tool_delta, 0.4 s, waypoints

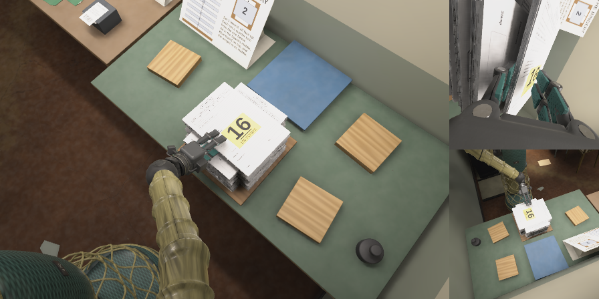R -95 946 380, 57 54 62, 36 -84 40, 43. Base. Camera 1160, -6 93 35, 100 7 0

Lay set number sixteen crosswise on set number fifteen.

R499490481500500500499 B500500500
